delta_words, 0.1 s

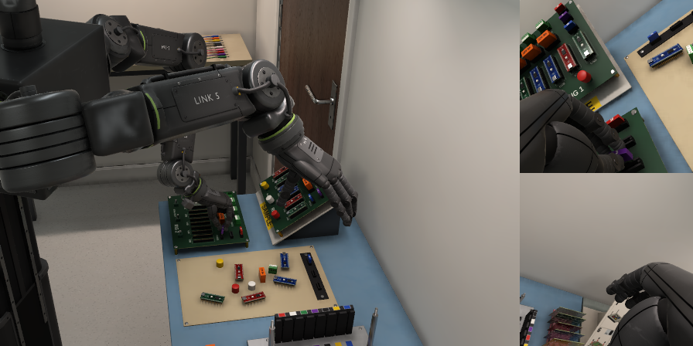R 96 517 727, 0 100 0, 97 0 -24, 81, tips 13 -10 103, 18 89 104, 3 90 105, -11 90 102, -24 88 86. L -67 967 1261, 10 99 -5, -94 8 -33, 0, tips 13 -34 104, 21 -45 106, 6 -46 106, -9 -36 47, -19 -35 43. Base. Camera 1020, 2 54 84, 100 -3 0

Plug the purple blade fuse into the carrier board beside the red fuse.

R right 0 tipaway 0 L left 2 down 1 ccw 1 tipright 1t501490496i498507497m499506497r500501501l500500500 B500500500
